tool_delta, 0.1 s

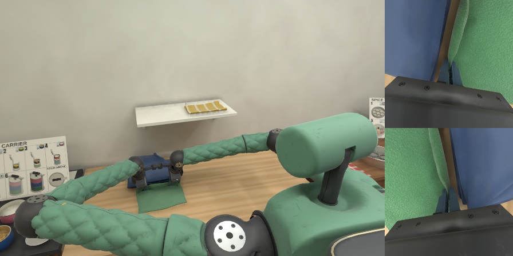R -139 819 1093, -26 92 29, -24 -35 91, 5. L -278 820 1056, 9 92 37, 24 34 -91, 5. Base. Camera 850, -1 41 91, 100 2 0

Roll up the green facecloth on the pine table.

R500501501497501500495 L499499502503500500495 B500500500
